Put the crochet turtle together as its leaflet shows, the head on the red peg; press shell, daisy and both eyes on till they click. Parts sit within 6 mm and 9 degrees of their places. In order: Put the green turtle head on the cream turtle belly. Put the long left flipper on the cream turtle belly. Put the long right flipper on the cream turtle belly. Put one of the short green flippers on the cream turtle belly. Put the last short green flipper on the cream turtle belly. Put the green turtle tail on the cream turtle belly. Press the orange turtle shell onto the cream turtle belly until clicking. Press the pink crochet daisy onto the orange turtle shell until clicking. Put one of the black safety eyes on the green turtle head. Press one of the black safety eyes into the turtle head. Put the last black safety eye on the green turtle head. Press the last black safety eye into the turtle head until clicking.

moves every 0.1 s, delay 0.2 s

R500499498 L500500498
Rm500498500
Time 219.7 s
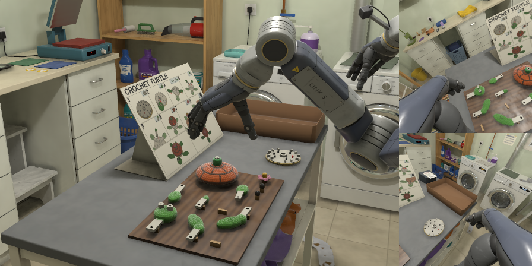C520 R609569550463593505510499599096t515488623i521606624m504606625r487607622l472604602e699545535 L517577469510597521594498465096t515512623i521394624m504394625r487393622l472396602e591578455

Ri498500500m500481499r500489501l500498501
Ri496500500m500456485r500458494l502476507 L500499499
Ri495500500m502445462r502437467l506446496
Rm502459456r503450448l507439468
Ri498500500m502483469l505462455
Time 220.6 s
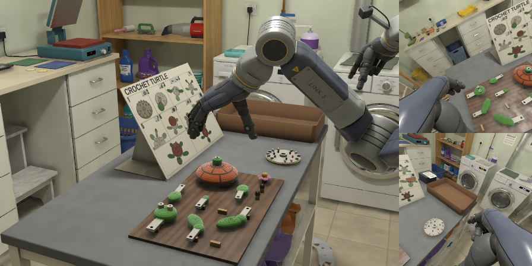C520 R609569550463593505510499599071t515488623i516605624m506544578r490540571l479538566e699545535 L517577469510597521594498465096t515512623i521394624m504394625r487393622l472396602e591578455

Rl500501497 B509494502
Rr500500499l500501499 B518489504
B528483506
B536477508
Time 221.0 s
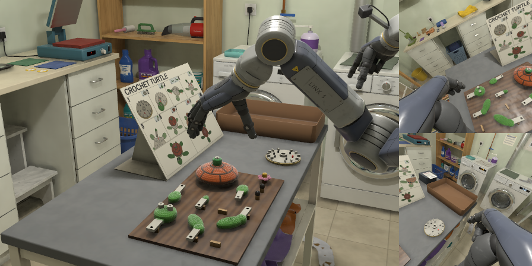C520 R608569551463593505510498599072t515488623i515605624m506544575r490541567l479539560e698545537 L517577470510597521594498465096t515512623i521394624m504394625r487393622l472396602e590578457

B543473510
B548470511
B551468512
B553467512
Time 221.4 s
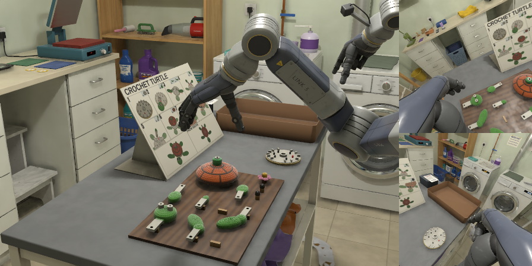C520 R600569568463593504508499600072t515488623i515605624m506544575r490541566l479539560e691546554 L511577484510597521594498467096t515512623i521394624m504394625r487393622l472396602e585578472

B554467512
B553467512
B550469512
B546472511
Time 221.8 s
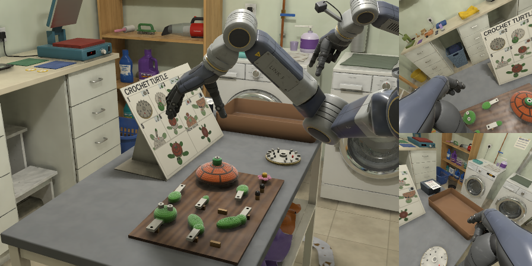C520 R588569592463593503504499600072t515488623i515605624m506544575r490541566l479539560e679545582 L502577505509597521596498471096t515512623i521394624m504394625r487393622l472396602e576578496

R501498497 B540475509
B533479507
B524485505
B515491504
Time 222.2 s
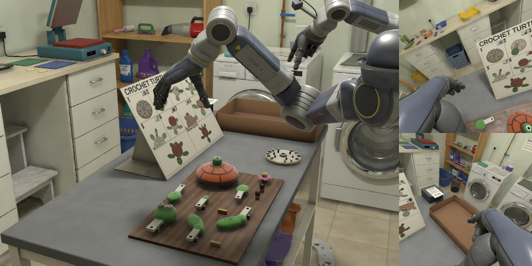C520 R576570613463593501501499600072t515488623i515606624m506544575r490541566l479539560e668545605 L493577523508597522596498474096t515512623i521394624m504394625r487393622l472396602e568578516

hold
hold
hold
hold
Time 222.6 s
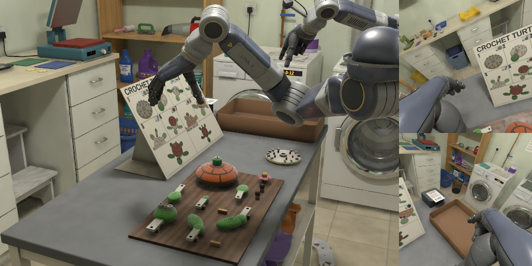C520 R572569620463593501500499600072t515488623i515606624m506544575r490541566l479539560e663545614 L489577529508597522597498475096t515512623i521394624m504394625r487393622l472396602e564578523

hold
hold
hold
hold
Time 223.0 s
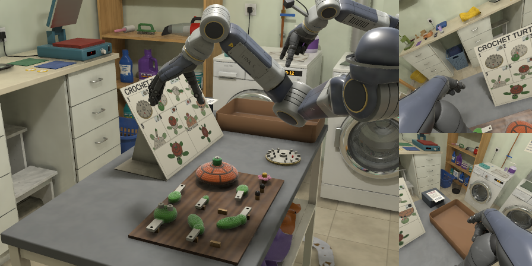C520 R572569619463593501500499600072t515488623i515606624m506544575r490541566l479539560e663546613 L490577529508597522597498475096t515512623i521394624m504394625r487393622l472396602e565578523

hold
hold
R503509494500501500500t500504501i500496501 L500496488500498502500
R505520488500502500500t500512501i500489501 L499493476500496505500
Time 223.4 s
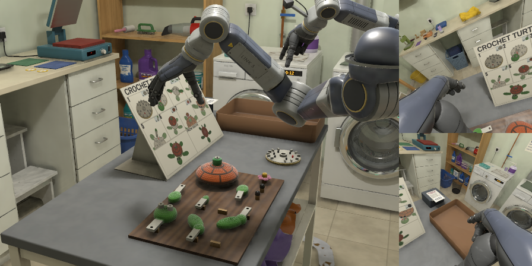C520 R572569619463593501500499600072t515488623i515606624m506544575r490541566l479539560e663546613 L490577529508597522597498475096t515512623i521394624m504394625r487393622l472396602e564578523

R508529481500503499500i500488501 L498489464500494508500
R510536477500503499500t500513500i500487500e501514501 L498487456499492510500
R511540476500503500500t500512500i500487500e500515501 L498486452499491510500
R511542476500504499500i500494500e497519500 L498486451498491511500e493501497
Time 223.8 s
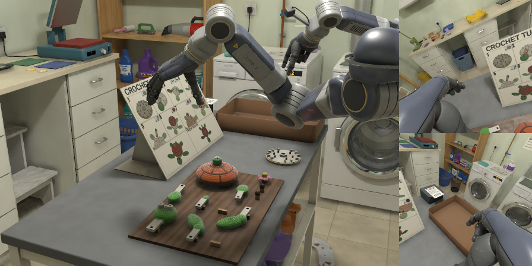C520 R574577615463593502502499600056t515498624i516595625m506544575r490541566l479539560e664549614 L489574520500598522598505480096t515512623i521394624m504394625r487393622l472396602e563580522

R511543476499504499500t500512500i500489500m500500499r500500499l500500499e493521500 L497487451498491511500e488502493
R511543476499504499500t500503500i500496500m500500499r500499500e491521499 L497487451498492510500
R510543476500504499500t500508500i500491500r500500499e491522500 L497488451498492510500
R510543477500504499500t501521496i502479496m500500497r500500497l500500498e490522499 L498489451497491511500
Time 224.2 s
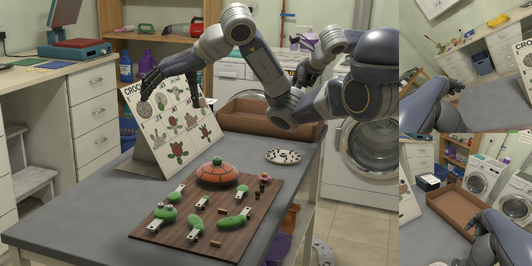C520 R579596606464593503508499600038t515511624i515583625m506544574r490541566l479539560e663557614 L487568499481596518598521493096t515512623i521394624m504394625r487393622l472396602e559581520

R511543477500503499500t500499500i500502500m500500501r499500500l500500501e490524497 L498490450497491511500
R511542478500503499500i499509501r500500501l500500501e489524496 L498489451497491511500
R510541478499503499500m500500502e488523495 L497490451497491511500
R509537480499504499500 L497491451496491511500
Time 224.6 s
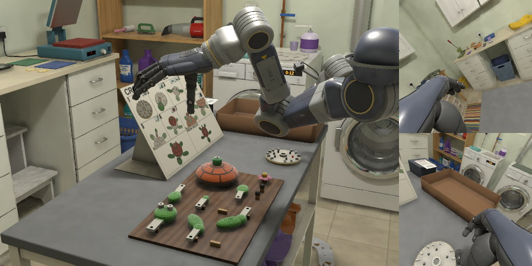C520 R584615596465594505513499599015t516525623i517567624m506544572r490540564l479539558e659567613 L485563478464593511593536504096t515512623i521394624m504394625r487393622l472396602e551582515

R507528485t500499500 L497491451496491510500
R505519490 L497492451496490510500
R503510495500501500500 L498492450496490511500
L498493451495491511500
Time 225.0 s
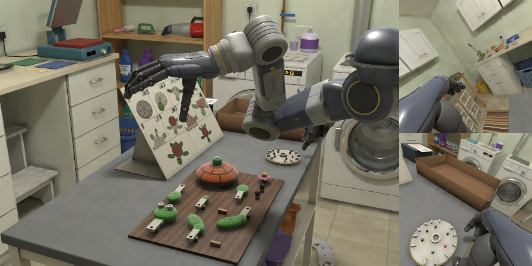C520 R587631588466594506518500598034t515513624i515580626m506544574r490540566l479539560e655577610 L483559456449586500585551514096t515512623i521394624m504394625r487393622l472396602e542583508

L497494451495491510500
L497495451495491510500e488507480
L497495454495491510500e491507482
L497495458495492509500e493509482
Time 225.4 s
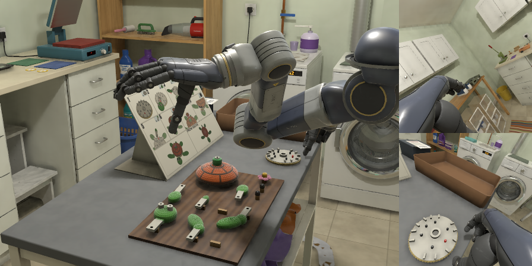C520 R588633587466594506519500598034t515513624i515580626m506544574r490540566l479539560e655579610 L482555434437576487573565521096t515512623i521394624m504394625r487393622l472396602e535585498

L498496467496494507500e495508485
L500498478497496505500e498505491
L500499489e500505497
L501499497499499501500e502503500
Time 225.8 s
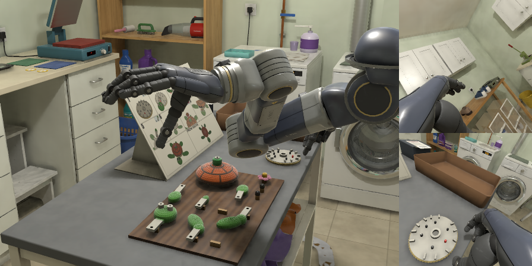C520 R588633587466594506519500598034t515513624i515580626m506544574r490540566l479539560e655579610 L480553416430566474562575524096t515512623i521394624m504394625r487393622l472396602e531588490

hold
hold
hold
R501499499
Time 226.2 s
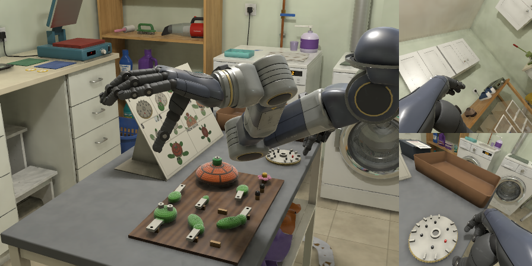C520 R588633587466594506519500598034t515513624i515580626m506544574r490540566l479539560e655579610 L480553414429564472560577524096t515512623i521394624m504394625r487393622l472396602e531589489

hold
L502499499
hold
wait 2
R500509501
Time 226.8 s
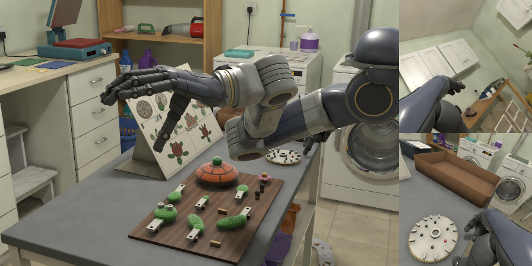C520 R588633587466594506519500598034t515513624i515580626m506544574r490540566l479539560e655579610 L480553413429564472560576524096t515512623i521394624m504394625r487393622l472396602e531589489

R499518502e499503499
R497520503
R495517503
R492511504
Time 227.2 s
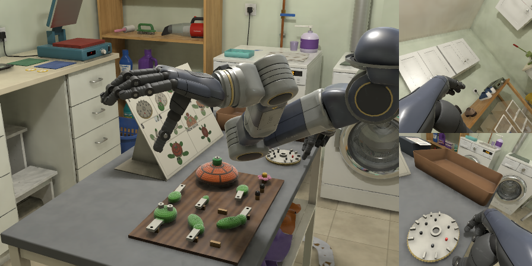C520 R587638587466594506519500598034t515513624i515580626m506544574r490540566l479539560e654580610 L480553413429564472560576524096t515512623i521394624m504394625r487393622l472396602e531589489

R489504504
R488500505
R487500506
R487500506e490497501
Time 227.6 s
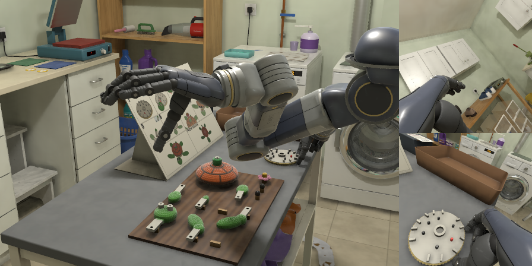C520 R583642589466594506519500598034t515513624i515580626m506544574r490540566l479539560e653582609 L480553413429564472560576524096t515512623i521394624m504394625r487393622l472396602e531589489

R487499505
R488499505
R489500504
R494500502
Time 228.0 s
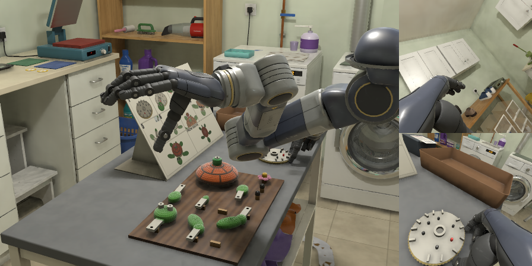C520 R577642592466594506519500598034t515513624i515581626m506544574r490540566l479539560e649581609 L480553413429564472560576524096t515512623i521394624m504394625r487393622l472396602e531589489

hold
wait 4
R502499500
hold
hold
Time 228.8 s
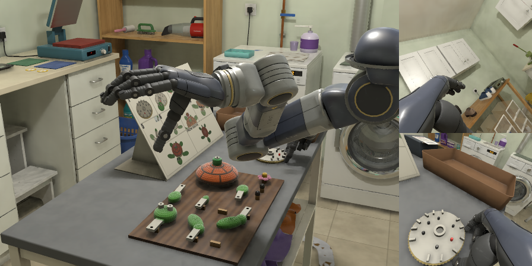C520 R575642593466594506519500598034t515513624i515581626m506544574r490540566l479539560e647581609 L480553413429564472560576524096t515512623i521394624m504394625r487393622l472396602e531589489

hold
R502497499 L499499489500505500500
R503494498t500496500i500504500 L497498478500510500500
R501485497t500491500i500509500 L496497470501514500500
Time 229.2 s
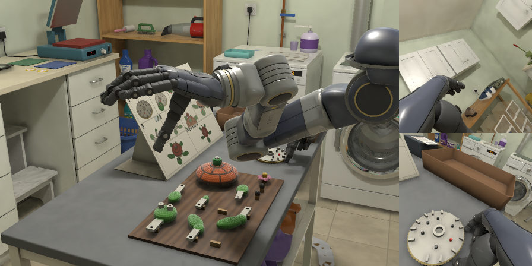C520 R575642593466594506519500598034t515513624i515581626m506544574r490540566l479539560e647581609 L480553413429564472560576523096t515512623i521394624m504394625r487393622l472396602e531589489

R498477495501499500500e494491503 L495497467501516500500
R490472488502496499500e482488503 L495498467500517500500
R482470480504492498500e469489500 L495499468500517501500
R475469473505490498500e459489496 L495499468500516501500
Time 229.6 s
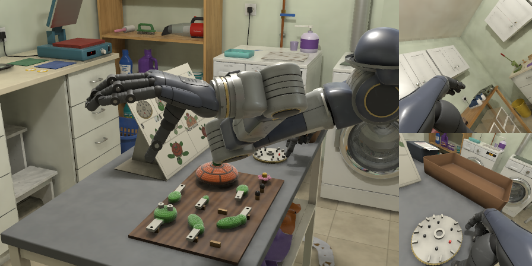C520 R575635591466594507517499598046t515505624i515589626m506544574r490540566l479539560e647579609 L477552401425565488564576510096t515512623i521394624m504394625r487393622l472396602e521582470

R471470469505489499500e455488492 L495500467500516500500
R468474466505487499500e454489488 L495501467500517500500
R467480463504486499500e455490484 L496501469500516501500
R465487462504485500500e458491481 L497501475500513501500
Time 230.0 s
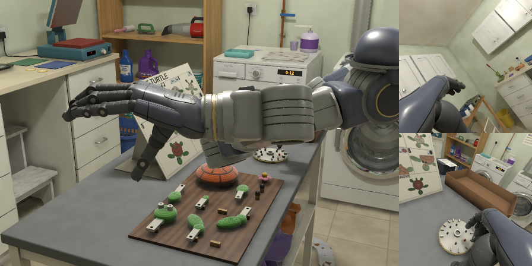C520 R563622579467594508502492600047t515504624i515589626m506544574r490540566l479539560e631574608 L474552388424565507565576494096t515512623i521394624m504394625r487393622l472396602e517574447

R465493462503485500500e462493479 L498500482500509500500
R464497462502485500500e465494478 L500500491500505500500
R464498461502484500500e468494477 L501499498
R464498461502484501500e471494476
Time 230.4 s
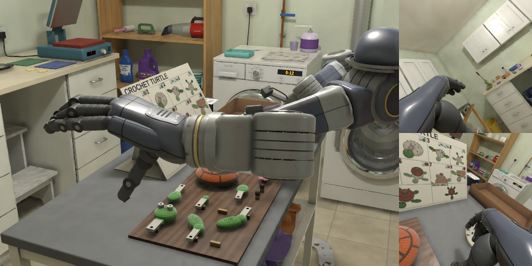C520 R547617562467594506480487597047t515504624i515589626m506544574r490540566l479539560e612570600 L473553378427565521562576482096t515512623i521394624m504394625r487393622l472396602e520568430

R464498461502484501500e474495476
R464499461502484500500e475495474
R464499461501484500500e478494475
R464500461501484500500e480494475
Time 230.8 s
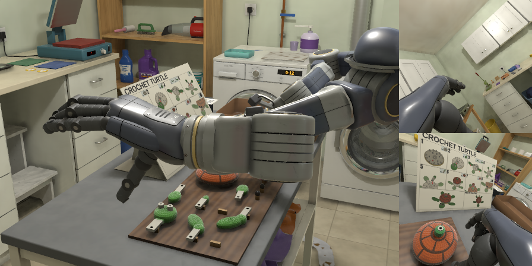C520 R531617544467594501457484589047t515504624i515589626m506544574r490540566l479539560e599568589 L473553378427565521562576482096t515512623i521394624m504394625r487393622l472396602e521568428

R464501462501484500500e482497474
R464501462501484500500e483498472
R464500462500484500500e485498472
R464502462499484499500e485499469
